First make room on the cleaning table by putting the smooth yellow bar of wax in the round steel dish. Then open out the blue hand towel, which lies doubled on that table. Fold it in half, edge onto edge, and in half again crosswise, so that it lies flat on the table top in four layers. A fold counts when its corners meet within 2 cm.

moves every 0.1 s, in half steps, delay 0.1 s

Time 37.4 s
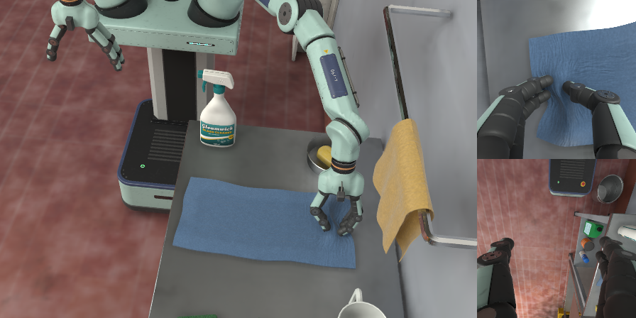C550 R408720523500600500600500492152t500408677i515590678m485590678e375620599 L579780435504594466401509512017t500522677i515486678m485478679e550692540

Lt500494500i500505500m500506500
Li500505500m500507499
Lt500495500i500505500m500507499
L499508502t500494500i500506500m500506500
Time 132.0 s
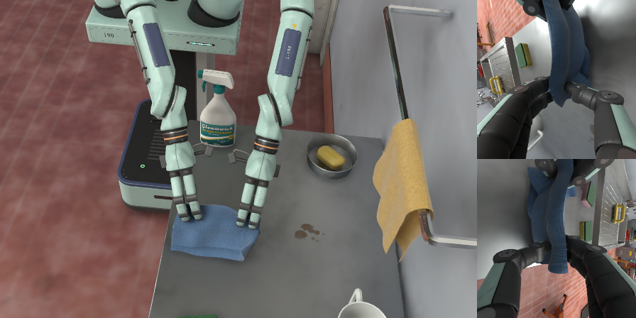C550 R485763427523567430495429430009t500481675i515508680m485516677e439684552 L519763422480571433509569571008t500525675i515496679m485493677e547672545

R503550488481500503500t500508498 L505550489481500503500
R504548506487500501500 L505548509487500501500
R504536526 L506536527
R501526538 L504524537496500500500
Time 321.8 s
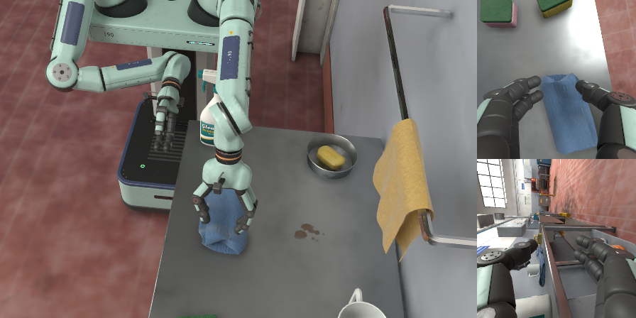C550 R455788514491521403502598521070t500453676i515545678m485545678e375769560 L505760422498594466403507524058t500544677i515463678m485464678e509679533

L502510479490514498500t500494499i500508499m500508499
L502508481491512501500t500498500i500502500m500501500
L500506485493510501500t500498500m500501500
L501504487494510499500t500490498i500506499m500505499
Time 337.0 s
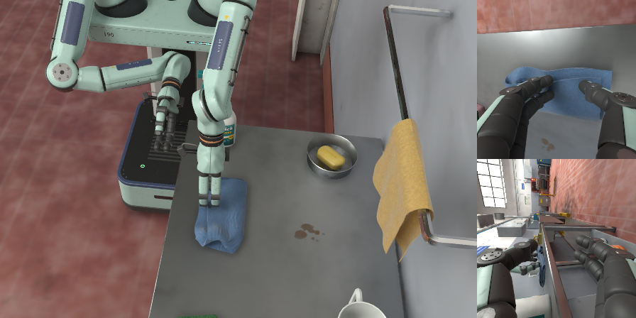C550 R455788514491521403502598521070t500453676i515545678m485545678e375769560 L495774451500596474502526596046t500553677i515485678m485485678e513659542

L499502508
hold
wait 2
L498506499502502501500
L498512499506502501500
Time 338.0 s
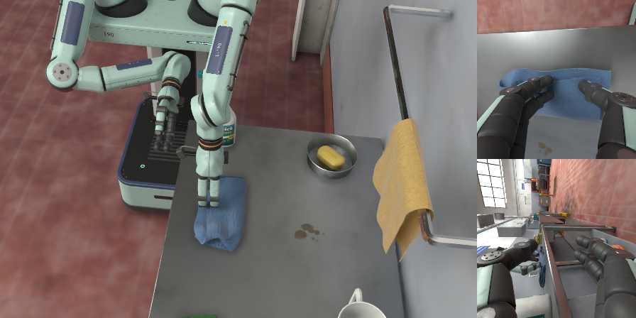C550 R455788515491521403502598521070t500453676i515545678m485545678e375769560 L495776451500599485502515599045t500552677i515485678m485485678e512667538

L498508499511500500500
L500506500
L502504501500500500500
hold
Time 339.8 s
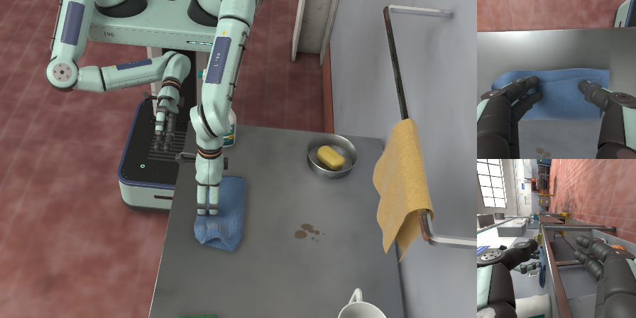C550 R455788515491521403502598521070t500453676i515545678m485545678e375769560 L494777451500600492502508600068t500552677i515459678m485462678e511671536

Li500480500m500480501
Li500485500m500482500
Lm500488500
hold
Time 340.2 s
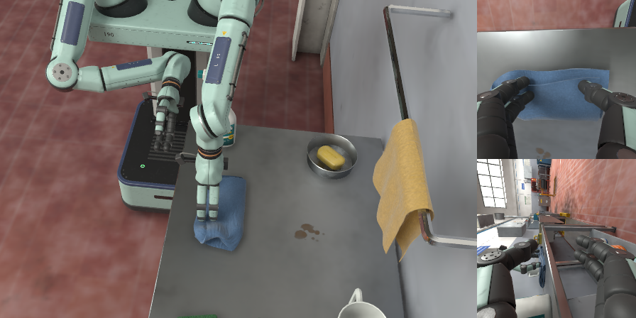C550 R455788515491521403502598521070t500453676i515545678m485545678e375769560 L494777451500600492502508600090t500552677i515438678m485441678e511671536

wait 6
Li500496500m500497499
Li500497502m500495501
Li500497502
Li500497501
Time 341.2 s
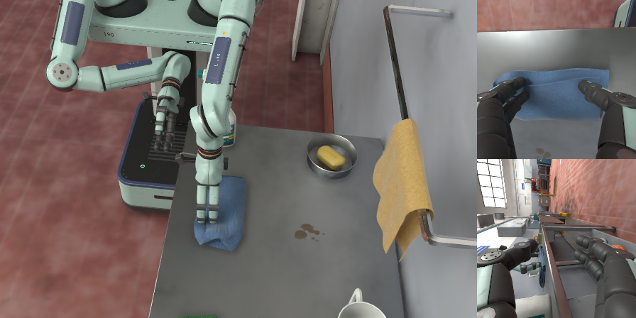C550 R455788515491521403502598521070t500453676i515545678m485545678e375769560 L494777451500600492503508600097t500552677i515432680m485432679e511671536

Li500494501m500495501
Li500494500m500494501
Li500494500m500494500
Li500494500m500493500
Li500494500m500493500
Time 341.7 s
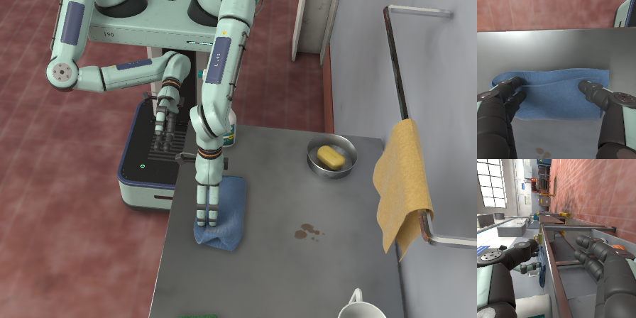C550 R455788515491521403502598521070t500453676i515545678m485545678e375769560 L494777451500600492502508600104t500553677i515425680m485427680e511671536

Li500494500m500493500
Li500493499m500493499
Li500493499m500493499
Li500493499m500493499
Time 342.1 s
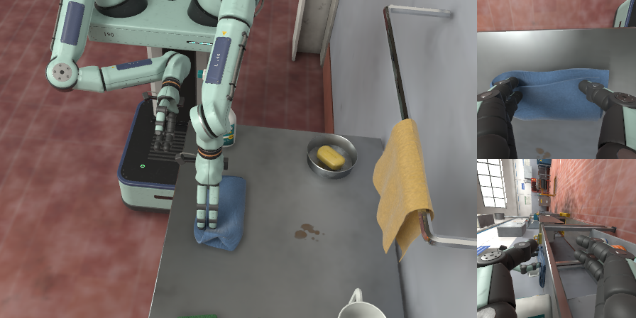C550 R455788515491521403502598521070t500453676i515545678m485545678e375769560 L494777451500600492503508600113t500553677i515416680m485418680e511671536

Lt500499500i500494499m500493499
L500496500m500495499
L500482500t500498500
L503466499t500498499
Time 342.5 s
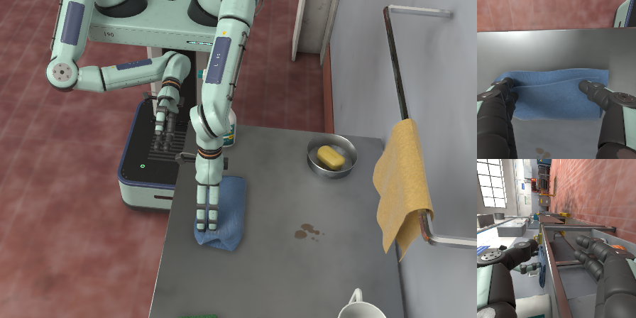C550 R455788514491521403502598521070t500453676i515545678m485545678e375769560 L494777451500600492503508600120t500553676i515409678m485411679e511670537

L503456497t500498499
L509450495t500498499
L515442491
L512458492
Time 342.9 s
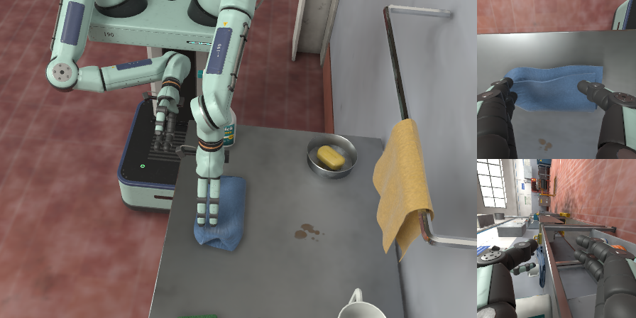C550 R455788514491521403502598521070t500453676i515545678m485545678e375769560 L496767451500600491502509600118t500550675i515409678m485410679e511666539

Lt500499500
hold
Rt500499500 L500500500
R498498480500496500500t500496500i500504500m500504500e488476486
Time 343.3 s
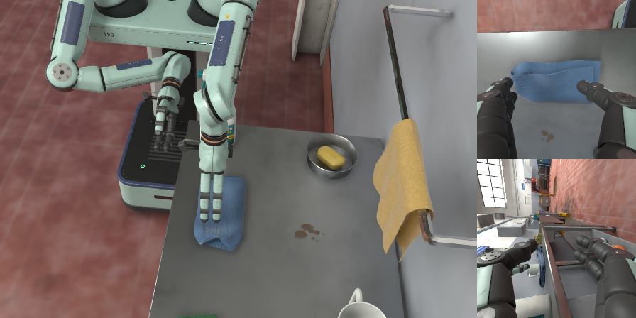C550 R455788514491521403502598521070t500453676i515545678m485545678e375769560 L497764450500600492502508600117t500549675i515409678m485410679e511666539

R493498451500490500500t500492500i500508500m500508500e474440465
R488500427500486500500t500490500i500510500m500511500e463412454
R487500418500484500500t500489500i500511500m500512500e461398453
R489498415500482500500t500489500i500512500m500512500
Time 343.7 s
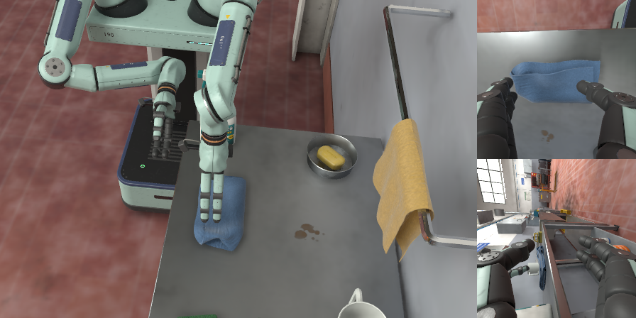C550 R454788504498520402500598520087t500445677i515553678m485554678e369754552 L497764450500600491502509600117t500549675i515409678m485410679e511665539

R489500415502480501500t500488500i500512500m500511500
R491500414502480501500t500488500i500512500m500511500
R494498413503482499500e493390471
R496498413503482499500e503404477
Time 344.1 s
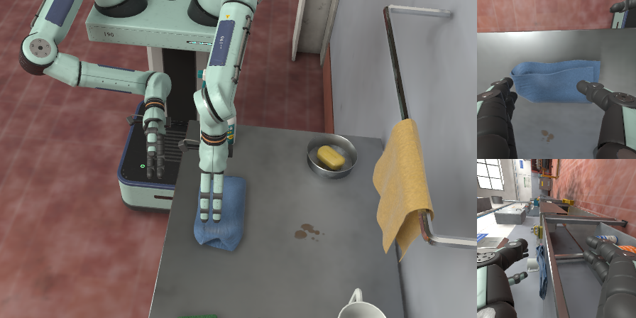C550 R452788486510520403497598520115t500431677i515568679m485567679e366731545 L497763450500600491502509600117t500549675i515409678m485410679e511665539

R498498412502480501500e503414484
R500500413502480501500e507426488
R500500413502482501500e513440490
R501500418502484501500e514458493
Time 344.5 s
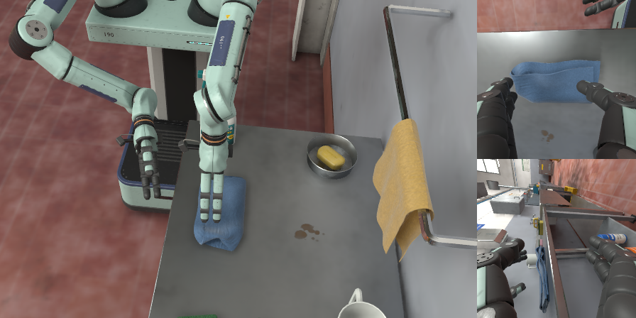C550 R452788467523520405495598519120t500428677i515570678m485570678e368717542 L497763450500600491502509600117t500549675i515409678m485410679e511665539

R502500425502484501500e496486500
R501500448503488499500e488504503
hold
R501500498500498500500
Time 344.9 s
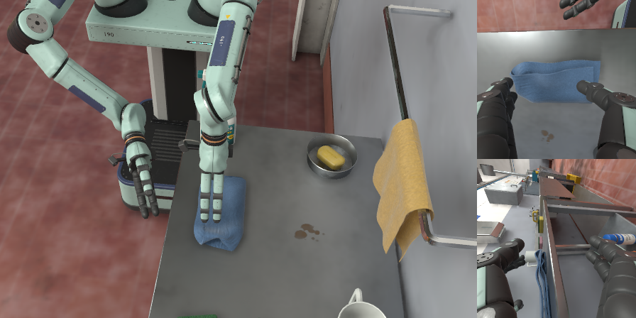C550 R453788454531521407493598520120t500428677i515570678m485570678e368716542 L497764450500600491502509600117t500549675i515409678m485410679e511666539

hold
hold
L495504496502502490500
L491508490502502479500
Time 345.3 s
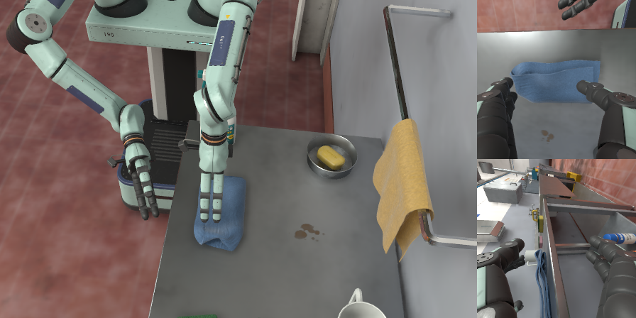C550 R453788454532521407493598519120t500428677i515570678m485570678e368716542 L497763450500600492503508600117t500549675i515409678m485410679e510666538

L486510487504502469500
L487510486504502465500
R500500500 L486510487503504467500
L490510489503504473500
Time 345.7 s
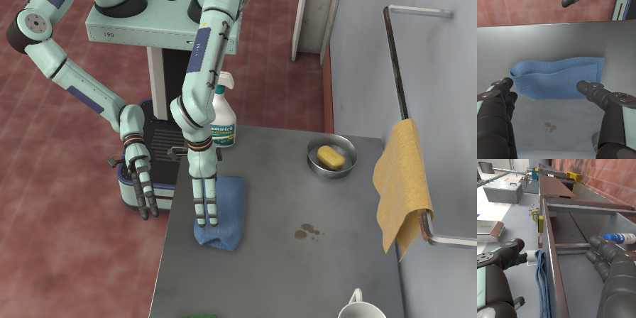C550 R453788454532521407493598519120t500428677i515570678m485570678e368716542 L495765447521598494506505600117t500549675i515409678m485410679e496676535

L494506493501502483500
hold
L500498500501500498500
hold
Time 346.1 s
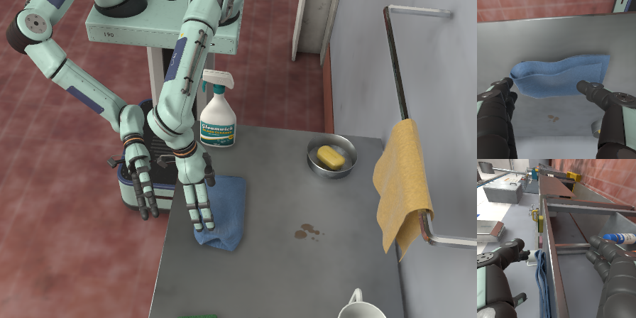C550 R453788454532521407493598519120t500428677i515570678m485570678e368716542 L494766446531595495507503600117t500549675i515409678m485410679e491680534

hold
hold
Lt500518501i500499498m500500499
L500500500i500514504m500517505
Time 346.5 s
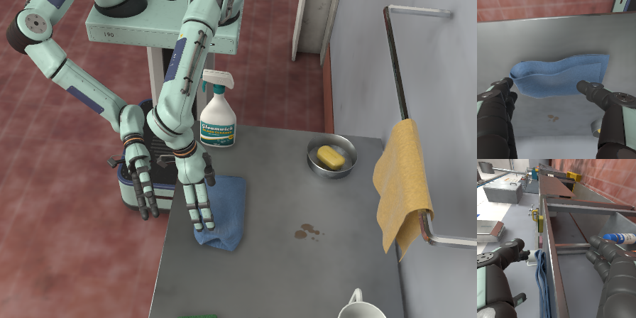C550 R453788454532521407493598519120t500428677i515570678m485570678e368716542 L494766446531595495508502600117t500549675i515409678m485410679e491681534

Lt500516501i500521506m500521506
Lt500512501i500521506m500521506
Lt500511500i500521504m500521503
Lt500511500i500521503m500521503
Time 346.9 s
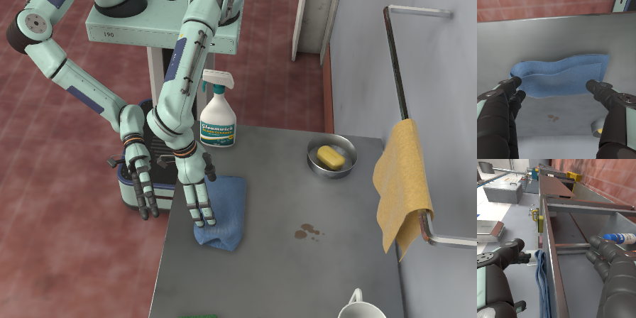C550 R453788454532521407493598519120t500428677i515570678m485570678e368716542 L494766446531595495508502600118t500571677i515429684m485431684e491681534

Lt500509500i500521502m500521502
Li500521500m500521500
Lt500503499i500521499m500521499
Lt500503499i500521498m500521498
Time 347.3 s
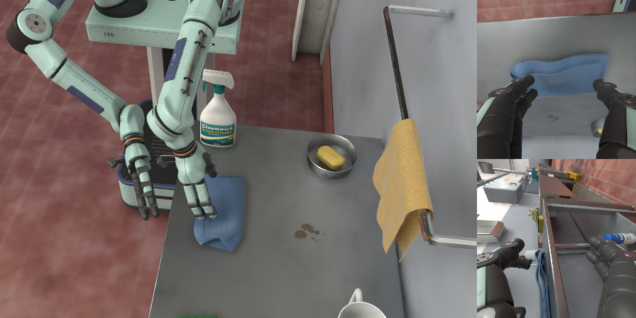C550 R453788454532521407493598519120t500428677i515570678m485570678e368716542 L494766446531595495508502600103t500582677i515455686m485456686e491681534

Li500521497m500521497
Lt500503500i500520496m500519496
Lt500503500i500517495m500514496
L500512500i500513495m500510496
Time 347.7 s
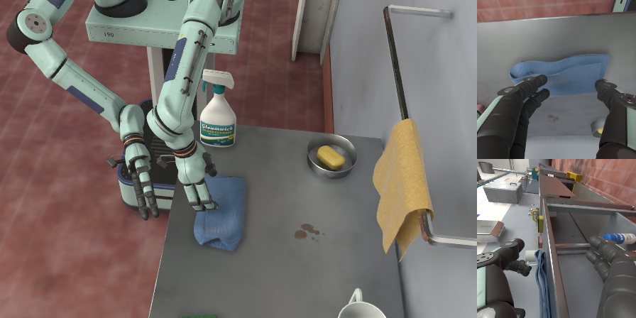C550 R453788454532521407493598519120t500428677i515570678m485570678e368716542 L494766446531595495508502600082t500585676i515479682m485481683e491681534

L501532498m500507496
L501546498
L501546498
L500538500
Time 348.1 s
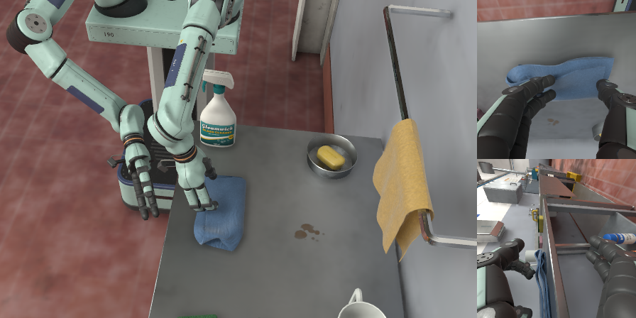C550 R453788454532521407493598519120t500428677i515570678m485570678e368716542 L494773446531595495508502600075t500586676i515489678m485489678e491685533

L500528500
L500518500
hold
hold
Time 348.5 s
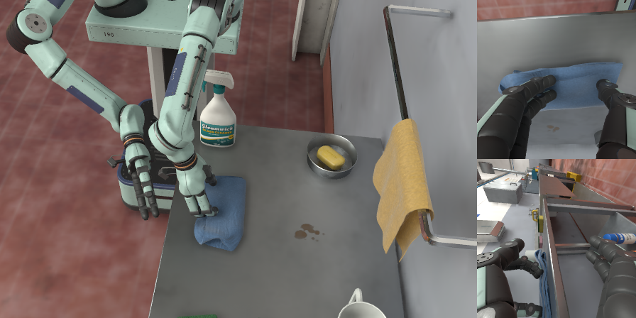C550 R453788454532521407493598519120t500428677i515570678m485570678e368716542 L494778446531595495507503600074t500587676i515490677m485490678e491687532

hold
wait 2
L500486500
L500466500
L500452500
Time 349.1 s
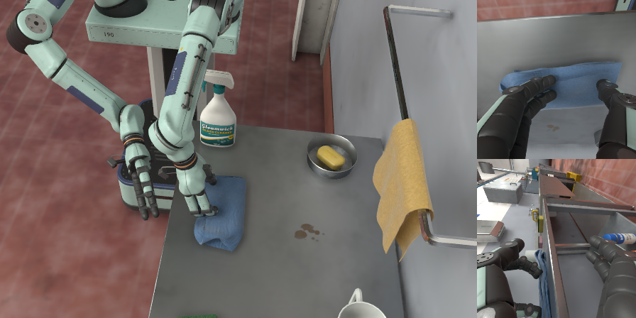C550 R453788454532521407493598519120t500428677i515570678m485570678e368716542 L494775446531595495508502600074t500587676i515490678m485490678e491686533

L499446502
L499448502
L500458500
hold
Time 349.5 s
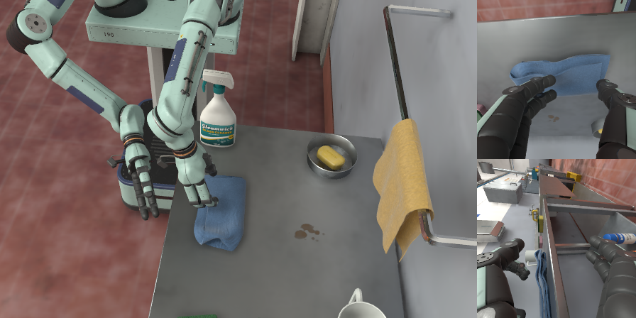C550 R453788454532521407493598519120t500428677i515570678m485570678e368716542 L494765446531595495508503600074t500587676i515490678m485490678e491680534

hold
L500500500
hold
hold
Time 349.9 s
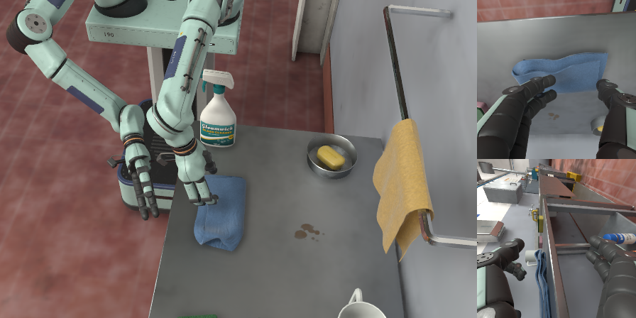C550 R453788454532521407493598519120t500428677i515570678m485570678e368716542 L494764446531595495508502600074t500587676i515490678m485490678e491680534

L500496500
L500490500
L500488500
L500492500
hold
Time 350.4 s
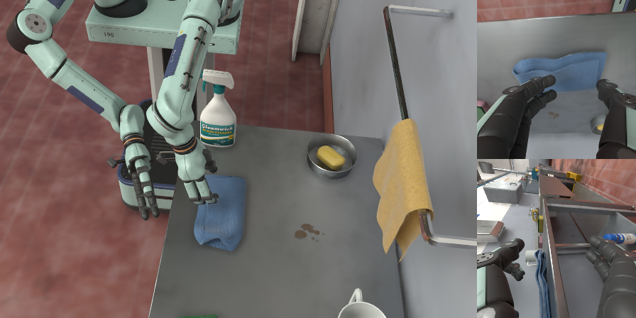C550 R453788454532521407493598519120t500428677i515570678m485570678e368716542 L494762446531595495508502600074t500587676i515490678m485490678e491680534

hold
Lt500496500i500494500m500494500
Lt500482503i500491499m500491499
Lt500470505i500484503m500484503
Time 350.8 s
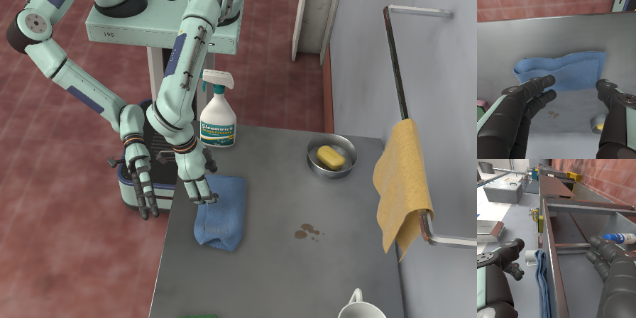C550 R453788454532521407493598519120t500428677i515570678m485570678e368716542 L494762446531595495508502600073t500581677i515486677m485486678e491680534

Lt500470504i500480505m500480505
Lt500470501i500480504m500480504
Lt500477498i500480503m500480503
Lt500482497i500479502m500479502
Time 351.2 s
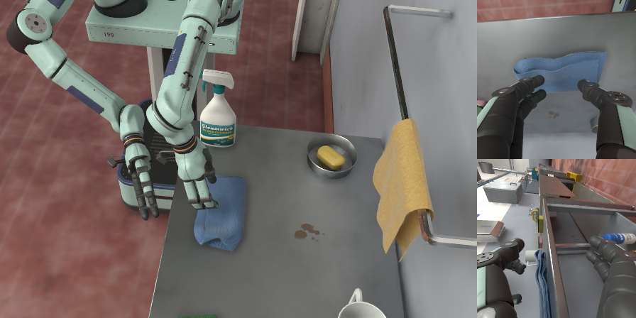C550 R453788454532521407493598519120t500428677i515570678m485570678e368716542 L494762446531595495508502600058t500544680i515463682m485463682e491680534

Lt500488496i500479500m500479500
Li500479499m500479499
Li500479498m500479498
Li500481497m500480497
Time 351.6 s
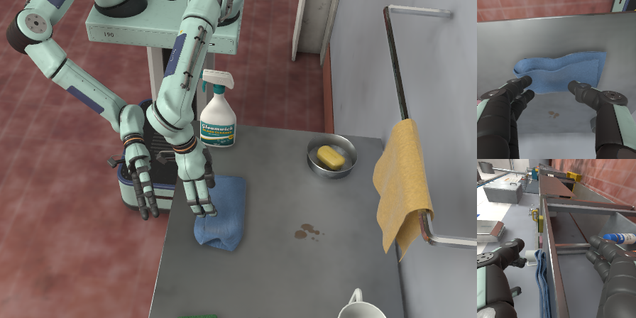C550 R453788454532521407493598519120t500428677i515570678m485570678e368716542 L494762446531595495508502600072t500532676i515437683m485437683e491680534

Li500485497m500484497
Li500488498m500488498
L499500497496494500500m500492499
L499500493490484502500i500494499m500494499
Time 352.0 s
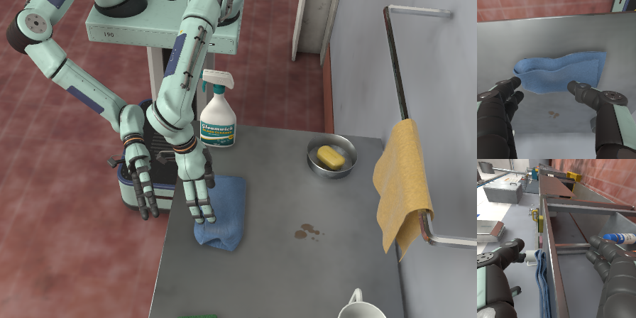C550 R453788454532521407493598519120t500428677i515570678m485570678e368716542 L494762445531595495506504600089t500532676i515421680m485420680e491680535

L498498488484476506500i500494499m500494499
L497498486482472507500i500494499m500494499
L496498485480470507500i500495499m500494499
L495500487480468507500i500495499m500495499
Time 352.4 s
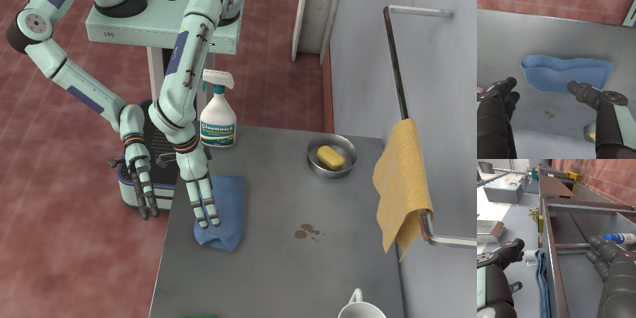C550 R453788454532521407493598519120t500428677i515570678m485570678e368716542 L494762442528595489487516598095t500532676i515414679m485413679e491677535

L496498485480468507500i500495499
L498498484479470508500
L496498485479470508500
L496500485480470507500t500499500
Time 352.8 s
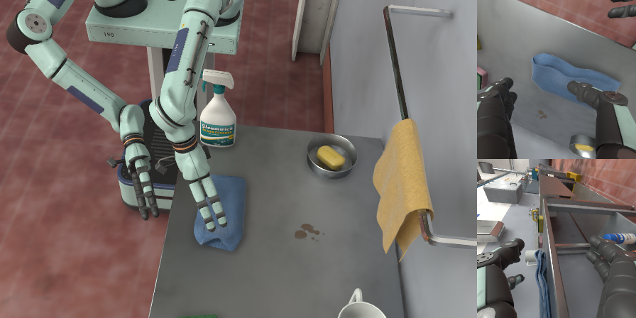C550 R453788454532521407493598519120t500428677i515570678m485570678e368716542 L493762439527594481464528589100t500532676i515409678m485410678e491673537

L494500484480470507500
L496498485480470507500
L497498486480470507500
L496498485480470507500t500499499
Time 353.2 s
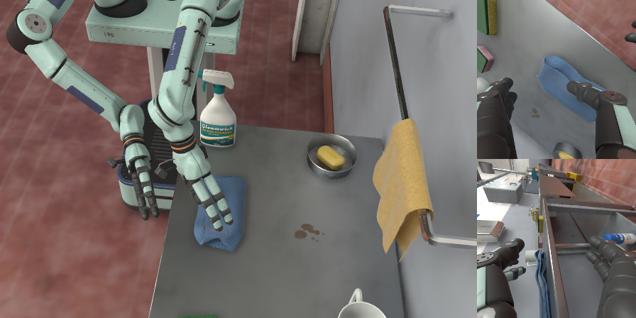C550 R453788454532521407493598519120t500428677i515570678m485570678e368716542 L492762436527593474444538574099t500531676i515409678m485410678e489672538

L496498485480470507500
L496500485480468507500
L496500485479468508500
L494500484477470508500
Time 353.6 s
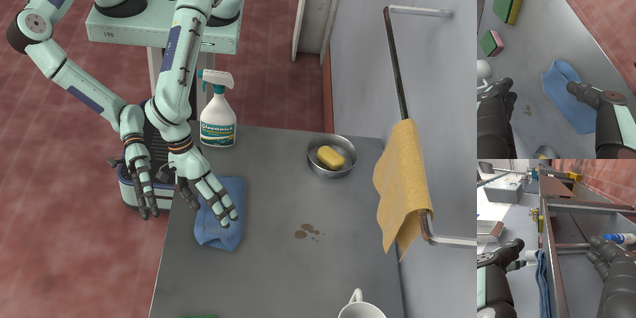C550 R453788454532521407493598519120t500428677i515570678m485570678e368716542 L491762432529590467427543553098t500530675i515409678m485410678e486671538

L496498485478470506500
L496500485480470507500
L494500484480470507500
L496500485480470507500
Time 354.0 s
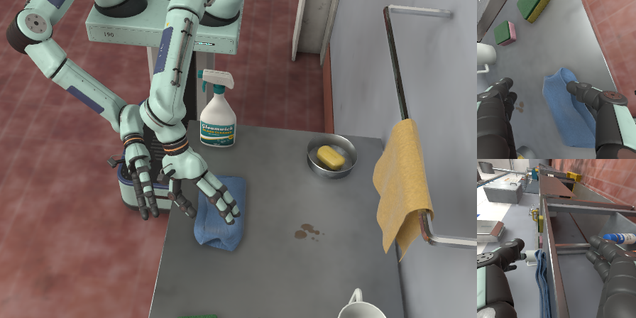C550 R453788454532521407493598519120t500428677i515570678m485570678e368716542 L490761429533586460416546529098t500530675i515409678m485410678e481673539

L494500484480470507500
L494502484480470507500
L496504485480468507500
L496508485480468507500
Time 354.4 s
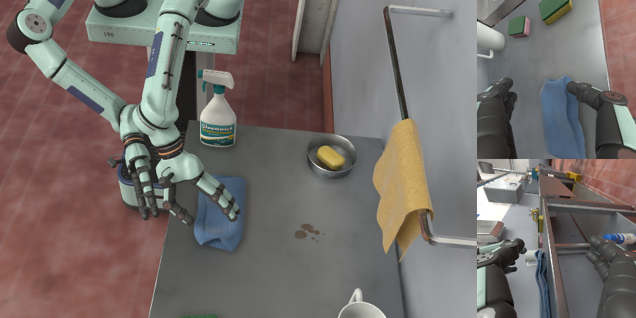C550 R453788454532521407493598519120t500428677i515570678m485570678e368716542 L489762426538582457410544503098t500530675i515409678m485410678e476677539

L494518484481472505500
L496534489485480504500
L499546493490486502500
L500550496
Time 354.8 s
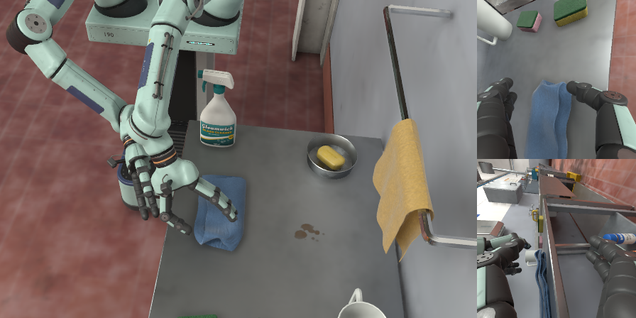C550 R453788454532521407493598519120t500428677i515570678m485570678e368716542 L488768423543578455410540484098t500530675i515409678m485410678e472685538

L500540500
L500520500
hold
hold
